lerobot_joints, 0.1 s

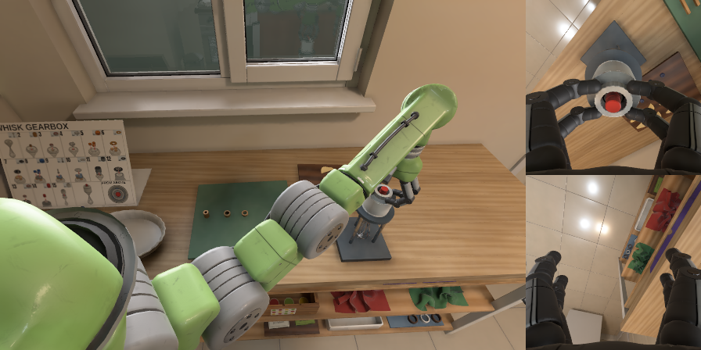R joints 30 -2 91 28 109 161 29, 473 -426 185, 0 0 -100, 64 77 0, 126, tips 18 -74 147, 18 74 147, -18 74 147, -18 -74 147. L joints -24 45 47 23 63 -151 -18, 613 -39 225, 0 0 -100, 26 97 0, 27, tips 18 22 130, 18 -21 130, -18 -21 130, -18 22 130. Torso joints 716. Base. Head 28 46. Camera 105 35 725, 61 33 -72, 47 -88 0
{"right_j1.pos": 30.2, "right_j2.pos": -1.6, "right_j3.pos": 91.3, "right_j4.pos": 27.6, "right_j5.pos": 108.9, "right_j6.pos": 160.7, "right_j7.pos": 28.5, "right_grip.pos": 100, "right_thumb_x.pos": 18.4, "right_thumb_y.pos": -73.8, "right_thumb_z.pos": 146.7, "right_index_x.pos": 18.4, "right_index_y.pos": 73.7, "right_index_z.pos": 146.7, "right_middle_x.pos": -18.4, "right_middle_y.pos": 73.7, "right_middle_z.pos": 146.7, "right_ring_x.pos": -18.4, "right_ring_y.pos": -73.7, "right_ring_z.pos": 146.7, "left_j1.pos": -23.8, "left_j2.pos": 45.2, "left_j3.pos": 46.6, "left_j4.pos": 22.7, "left_j5.pos": 63.1, "left_j6.pos": -151.4, "left_j7.pos": -18.0, "left_grip.pos": 22, "left_thumb_x.pos": 18.5, "left_thumb_y.pos": 21.8, "left_thumb_z.pos": 129.7, "left_index_x.pos": 18.4, "left_index_y.pos": -21.4, "left_index_z.pos": 129.7, "left_middle_x.pos": -18.4, "left_middle_y.pos": -20.9, "left_middle_z.pos": 129.8, "left_ring_x.pos": -18.4, "left_ring_y.pos": 22.2, "left_ring_z.pos": 129.7, "t1.pos": 716.3, "forward.pos": 0.0, "left.pos": 0.0, "turn_left.pos": 0.0, "pan.pos": 28.0, "tilt.pos": 45.8}

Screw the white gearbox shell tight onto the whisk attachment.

{"right_j1.pos": 30.2, "right_j2.pos": -1.5, "right_j3.pos": 91.4, "right_j4.pos": 27.6, "right_j5.pos": 108.8, "right_j6.pos": 160.7, "right_j7.pos": 28.5, "right_grip.pos": 100, "right_thumb_x.pos": 18.4, "right_thumb_y.pos": -73.8, "right_thumb_z.pos": 146.7, "right_index_x.pos": 18.4, "right_index_y.pos": 73.6, "right_index_z.pos": 146.7, "right_middle_x.pos": -18.4, "right_middle_y.pos": 73.6, "right_middle_z.pos": 146.7, "right_ring_x.pos": -18.4, "right_ring_y.pos": -73.6, "right_ring_z.pos": 146.7, "left_j1.pos": -23.7, "left_j2.pos": 44.7, "left_j3.pos": 44.9, "left_j4.pos": 25.5, "left_j5.pos": 64.9, "left_j6.pos": -153.5, "left_j7.pos": -29.3, "left_grip.pos": 10, "left_thumb_x.pos": 18.4, "left_thumb_y.pos": 14.8, "left_thumb_z.pos": 126.6, "left_index_x.pos": 18.4, "left_index_y.pos": -8.8, "left_index_z.pos": 124.0, "left_middle_x.pos": -18.4, "left_middle_y.pos": -8.6, "left_middle_z.pos": 124.2, "left_ring_x.pos": -18.4, "left_ring_y.pos": 11.3, "left_ring_z.pos": 125.4, "t1.pos": 716.1, "forward.pos": 0.0, "left.pos": 0.0, "turn_left.pos": 0.0, "pan.pos": 28.0, "tilt.pos": 45.8}
